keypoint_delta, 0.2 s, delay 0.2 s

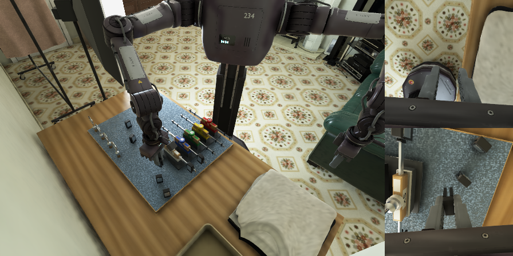R -132 670 461, 3 100 -2, -50 0 -86, 14. L 521 616 419, 0 100 0, -72 0 -70, 28. Base. Camera 1542, 0 73 69, 100 0 0

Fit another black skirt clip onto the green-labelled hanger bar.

R589482522499499483510500510 L500500500 B500500500
